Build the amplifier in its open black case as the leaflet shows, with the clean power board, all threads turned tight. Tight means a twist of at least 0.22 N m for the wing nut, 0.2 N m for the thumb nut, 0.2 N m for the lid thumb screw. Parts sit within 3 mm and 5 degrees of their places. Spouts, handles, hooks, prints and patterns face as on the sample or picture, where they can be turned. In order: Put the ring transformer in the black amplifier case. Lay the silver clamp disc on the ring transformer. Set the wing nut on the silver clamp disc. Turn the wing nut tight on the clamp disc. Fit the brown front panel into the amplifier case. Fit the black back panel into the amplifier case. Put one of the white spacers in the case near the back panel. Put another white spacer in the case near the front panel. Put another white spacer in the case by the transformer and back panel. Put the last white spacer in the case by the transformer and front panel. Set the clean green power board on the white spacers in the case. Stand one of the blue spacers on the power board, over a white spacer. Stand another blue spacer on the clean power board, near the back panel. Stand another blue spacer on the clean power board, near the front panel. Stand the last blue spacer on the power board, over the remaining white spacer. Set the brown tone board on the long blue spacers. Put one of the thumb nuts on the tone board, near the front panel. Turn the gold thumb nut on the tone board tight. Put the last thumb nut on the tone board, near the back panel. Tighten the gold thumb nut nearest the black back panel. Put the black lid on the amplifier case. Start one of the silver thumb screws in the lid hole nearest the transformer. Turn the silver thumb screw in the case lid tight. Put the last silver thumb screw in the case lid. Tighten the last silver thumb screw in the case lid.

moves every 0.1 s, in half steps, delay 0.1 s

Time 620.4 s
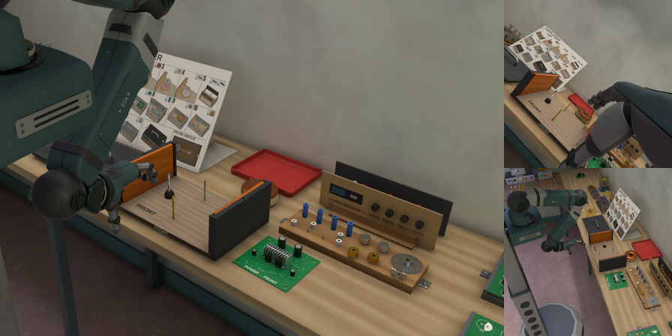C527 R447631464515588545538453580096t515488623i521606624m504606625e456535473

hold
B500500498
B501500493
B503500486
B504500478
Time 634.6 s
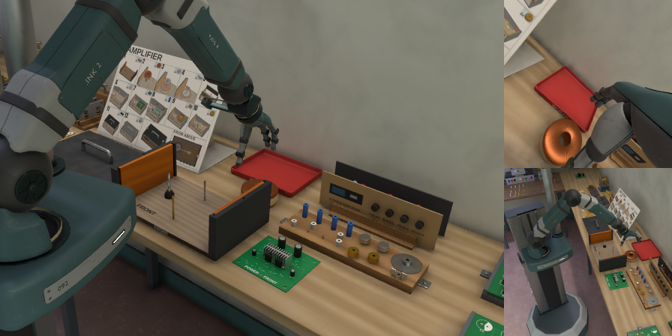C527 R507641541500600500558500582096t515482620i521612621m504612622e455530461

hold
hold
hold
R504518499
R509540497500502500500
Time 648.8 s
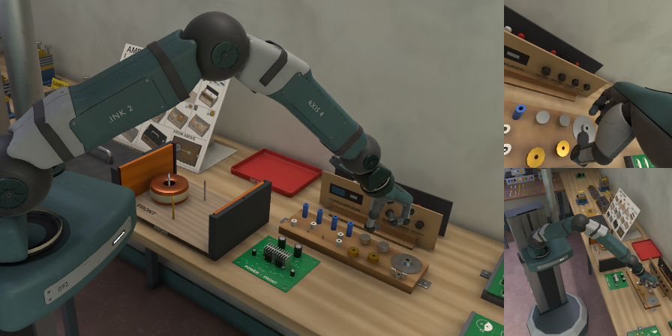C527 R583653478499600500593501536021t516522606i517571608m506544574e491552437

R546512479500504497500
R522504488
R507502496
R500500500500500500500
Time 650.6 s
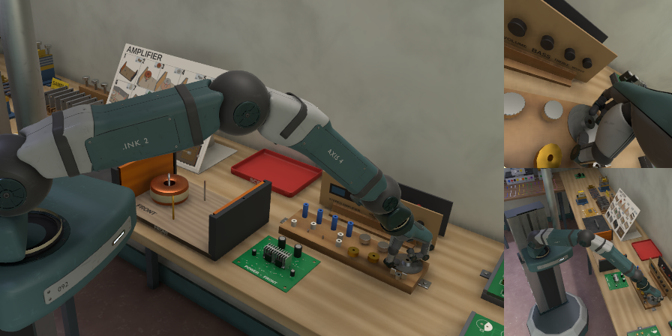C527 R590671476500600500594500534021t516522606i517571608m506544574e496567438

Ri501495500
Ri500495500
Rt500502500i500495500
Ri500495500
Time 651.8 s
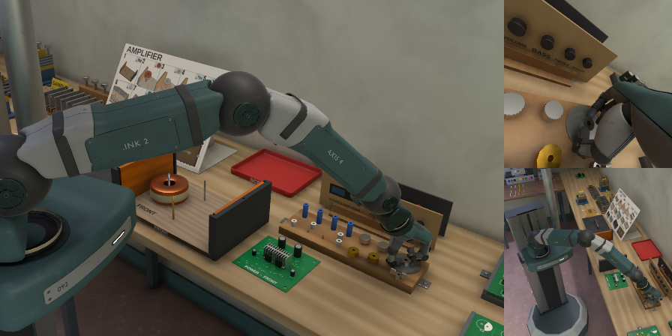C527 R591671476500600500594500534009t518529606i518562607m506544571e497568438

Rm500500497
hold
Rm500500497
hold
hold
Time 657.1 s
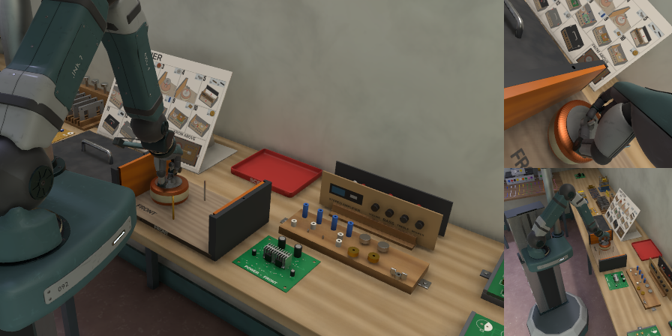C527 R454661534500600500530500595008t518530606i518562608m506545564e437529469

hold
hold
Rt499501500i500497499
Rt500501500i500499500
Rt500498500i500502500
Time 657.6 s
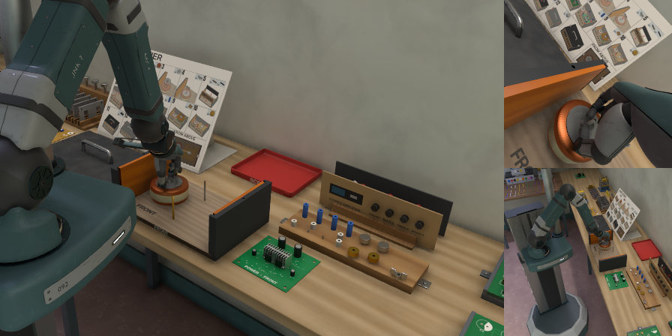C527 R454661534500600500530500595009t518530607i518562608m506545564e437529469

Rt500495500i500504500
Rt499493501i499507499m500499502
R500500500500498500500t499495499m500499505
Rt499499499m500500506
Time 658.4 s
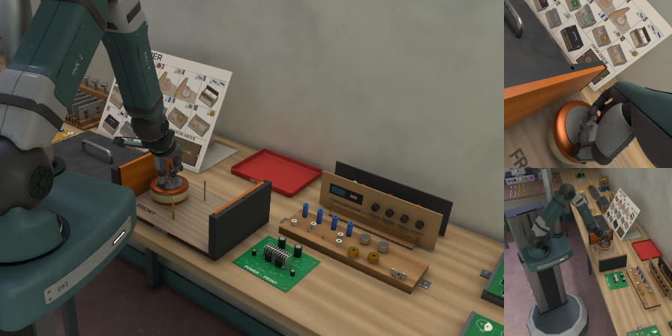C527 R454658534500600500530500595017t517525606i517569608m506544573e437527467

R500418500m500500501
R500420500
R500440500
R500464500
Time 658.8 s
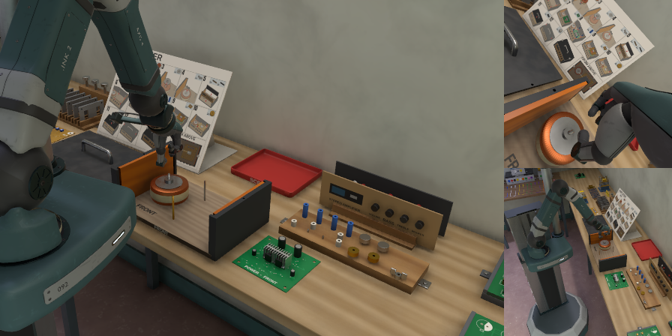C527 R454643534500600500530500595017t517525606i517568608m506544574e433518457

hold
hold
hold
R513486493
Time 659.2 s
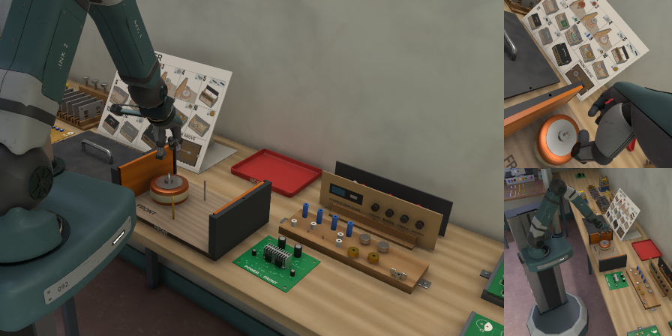C527 R454641534500600500530500595017t517525606i517568608m506544574e433517456

R529474484500504497500
R558478468499508496500
R584490455499512493500
R597498448499514493500
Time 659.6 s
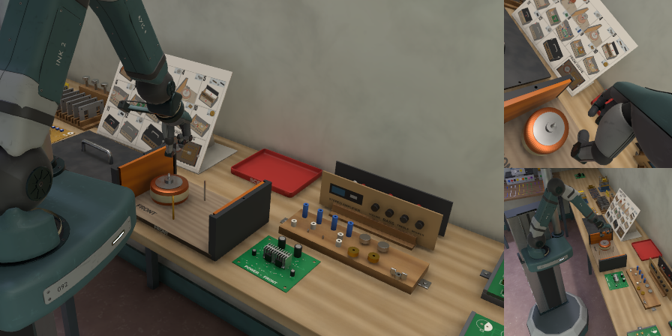C527 R465637528503600499535500594017t517525606i517568608m506544574e436515451

R601500447499516493500
R602500446497516491500
R602500446497514491500
R602500446497514491500
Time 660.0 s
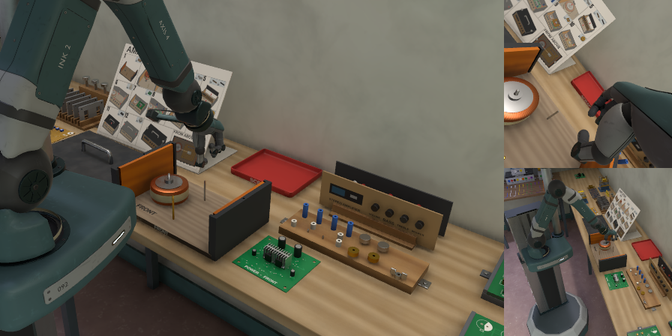C527 R486637517508600498545498589017t517525606i517568608m506544574e443514447

R604500444496516493500
R604500444496514493500
R602500446496514493500
R602502446496514493500
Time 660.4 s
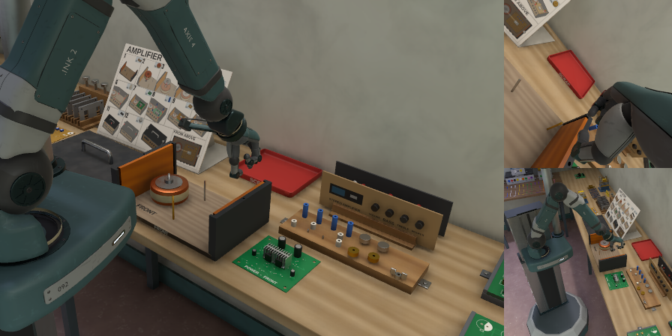C527 R507637506512599494555498584017t517525606i517568608m506544574e450516443

R604504444496512493500
R601512444495512491500
R600520445496512493500
R600524445496510493500
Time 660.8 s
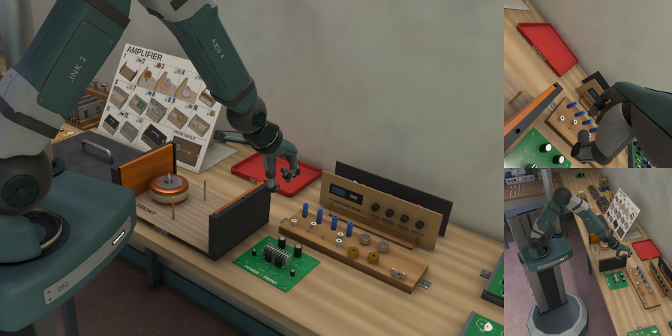C527 R528640494516598489562498578017t517525606i517568608m506544574e460520441

R598526447495510494500
R598528447495508494500
R598528447495508494500
R597528448495508494500
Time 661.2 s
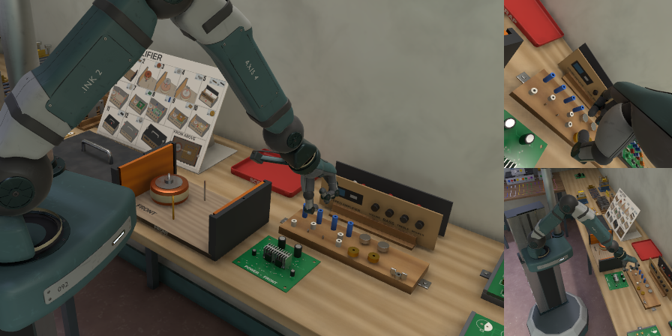C527 R548646483519597484567499574017t517525606i517568608m506544574e471527440

R597528448495506491500
R597528448493506493500
R595526447495506494500
R594526448495506494500
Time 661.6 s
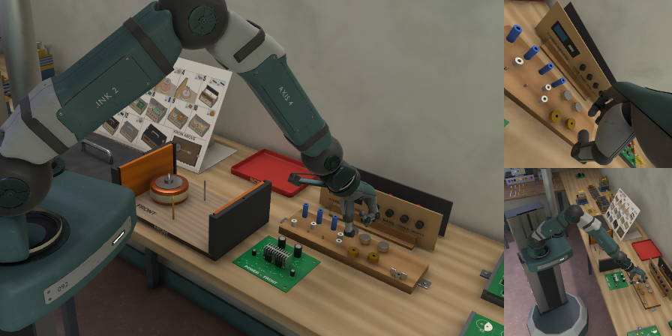C527 R569651472522595479571500571017t517525606i517568608m506544574e482538436

R588524454495504494500
R568520464496502496500
R543512476497502497500
R520504487
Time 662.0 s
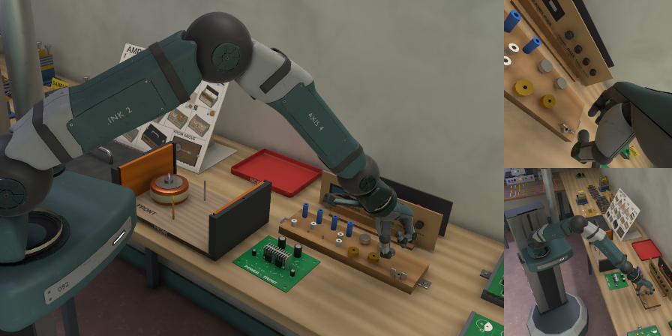C527 R583656464524594475573500569017t517525606i517568608m506544574e489547434

hold
hold
hold
R500516500
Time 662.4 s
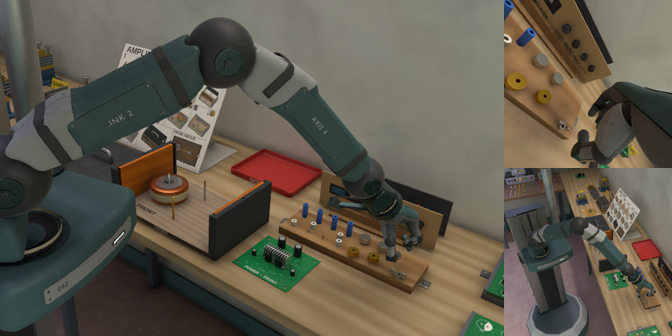C527 R584656464524594475573500569017t517525606i517568608m506544574e490547433

R499536499
R500554497
R500562497499498499500
R499552499
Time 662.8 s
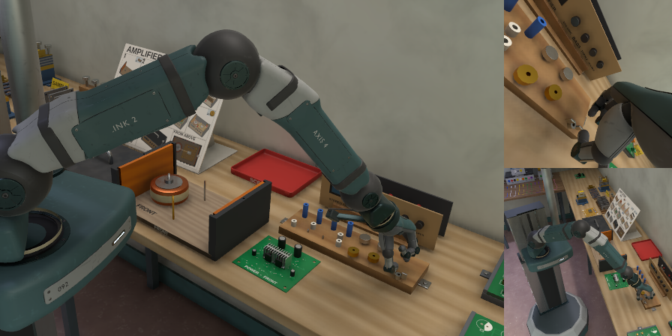C527 R584666463524594474573500569017t517525606i517568608m506544574e493554434

R500534500
R500516500
hold
hold
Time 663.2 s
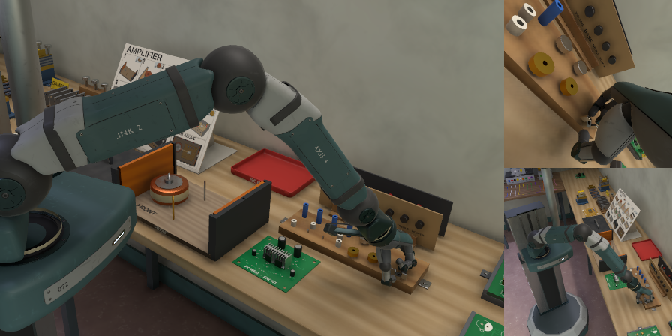C527 R584671463525593474572500569017t517525606i517568607m506544574e494557435

Rt501505500i501495500
hold
hold
Ri500496500
Rt500502500i500496500
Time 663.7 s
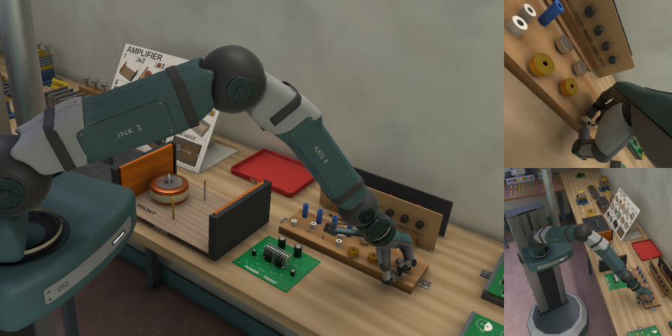C527 R584671463525593474572500569010t518529606i518564607m506544574e494557435

Ri500496500
Rt500503500i501496500
Rt500503500i501496500
Rt500504500i500496501
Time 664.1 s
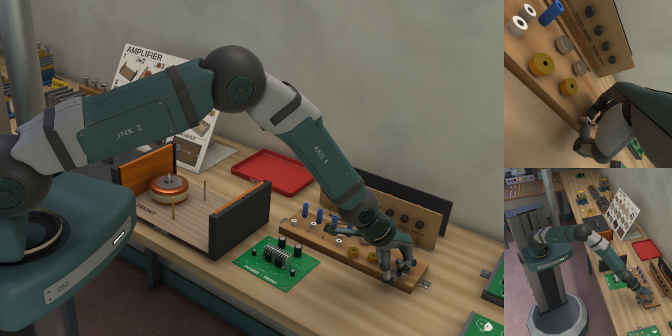C527 R584671463525593474572500569005t518532606i519559607m506544574e494557435

Rt499500500i499500500
Rt500501499i500499499m500500499
Rt500502498i500498498m500500497
R500498500i500498499
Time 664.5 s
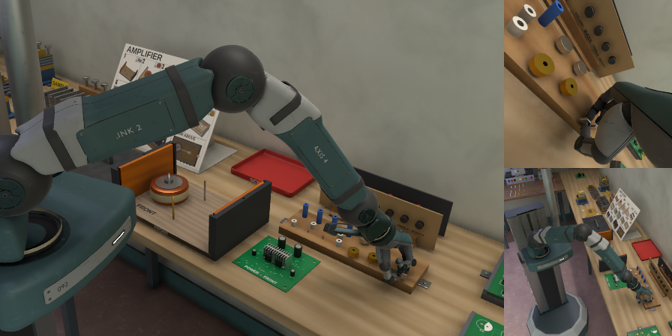C527 R584671463525593474572500569004t517533606i518558607m507544574e494557435

R500484500i500498500m500500497
R500468500t500501500m500500497
R493444504m500500497
R480428511500498500500
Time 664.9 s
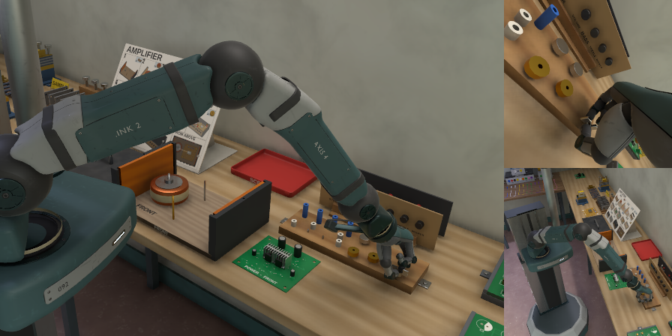C527 R584666463525593474572500569003t517534606i518558608m507544570e492552434

R450436525500494500500
R422456540500490500500
R409470549499486501500
R405472550499484501500
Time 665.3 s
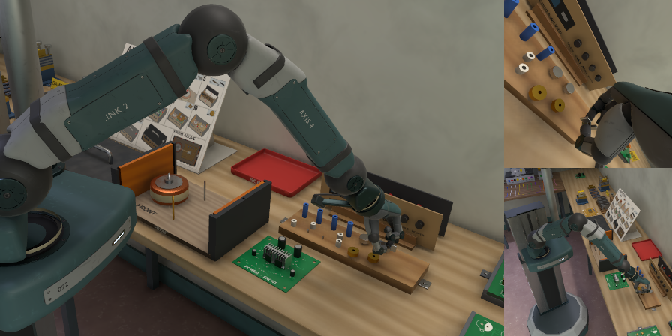C527 R572654470527593476568499573003t517534606i518558608m507544568e483539437

R405470550500484500500t501502499i501496498
R405470550501484501500m500500499
R406472552500484503500t501503499
R406472552501484501500m500500498
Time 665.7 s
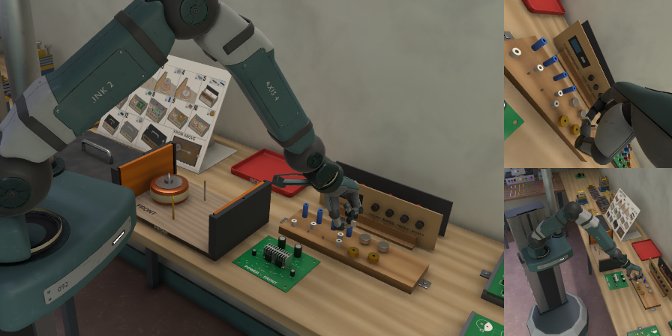C527 R552648480529593479559500581003t518533606i519558608m507544568e472528440

R406472552500482500500m500500498
R405472550500480500500
R403472552499480501500m500501498
R405474553500480503500
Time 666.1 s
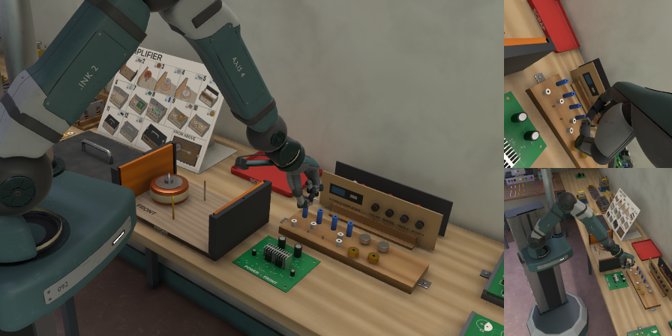C527 R533642491532593483547499588003t518533606i519557608m507544566e461521442

R403480555501480501500
R402488553501478501500
R400494555500478500500
R400496555500476500500
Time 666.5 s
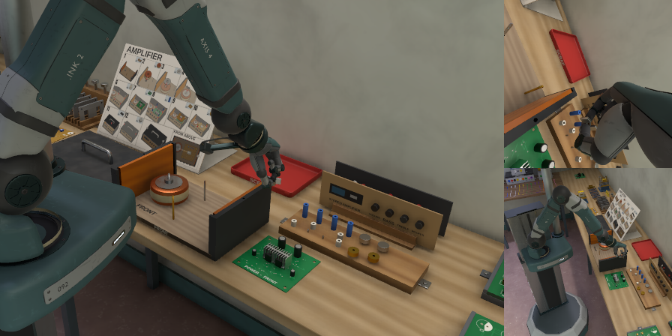C527 R513638502534593488533500594003t518533606i519557608m507545564e451516444

R400500555499476501500
R398500554500476503500
R399500553501476501500
R399498553501476501500
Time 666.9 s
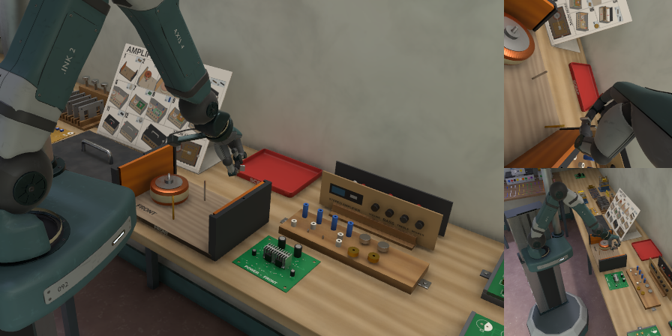C527 R492638514535593494516500599003t518533606i519557608m507545564e443515447

R399500553501476501500
R398500554500474500500
R398500554500474500500
R402504553501476501500
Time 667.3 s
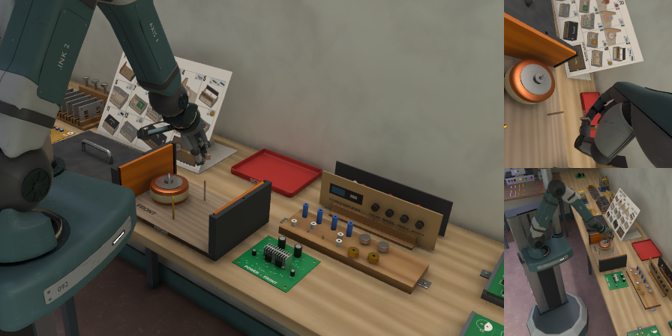C527 R472638525536593501497500600003t518533606i519557608m507545564e436515451

R414526545501480501500
R429548536501484501500
R457552524501490501500
R480542511
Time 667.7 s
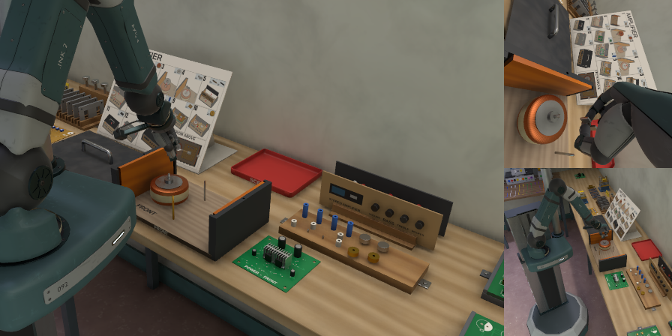C527 R456645534535593506484500599003t518533606i519557608m507545564e433520460

R493522501t499503499
Rt499502499i500497499m500499501
Rm500499502
Rt500502499m500499503
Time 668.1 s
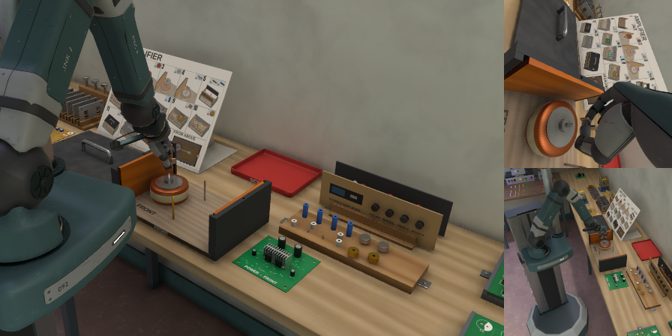C527 R455649535535593507483499599003t517534607i518557608m507544565e433522462

R500502500
R500512500
R499524501
R499528501
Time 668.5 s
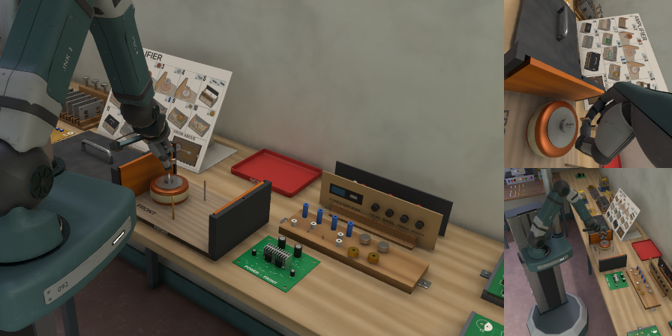C527 R454650535535593507483499599002t517534607i518557608m507544567e433523464

R500526500
R501522499
R500518500
R499514499
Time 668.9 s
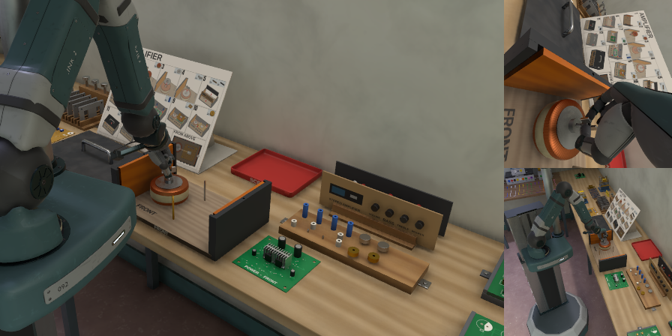C527 R455656535535593507483499599002t517534607i518557608m507544567e434526467

R500510500
hold
hold
hold
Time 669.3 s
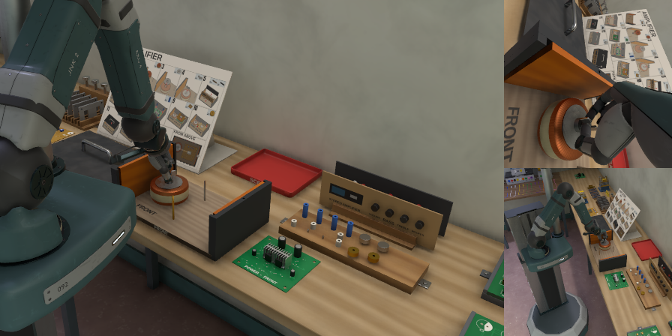C527 R454657535535593507483499599003t517533607i518558608m507544567e435527468

Rt500501499i500499499
Rt500501500i500499500
Rt500498500i500502500
Rt500495500i500504500
Rt500494501i500505500
Ri499504500
Rt500500499i499504500m500500503
Rt500502499m500500505
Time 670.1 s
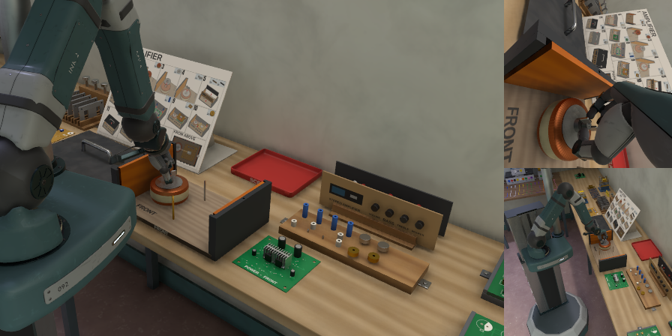C527 R454658535535593507483499599011t517527607i518563608m507544568e435527468

R499492499499502501500t500502499m500500505
R500480500498504504500m500500504
R500472500501510510500
R500474500501520516500
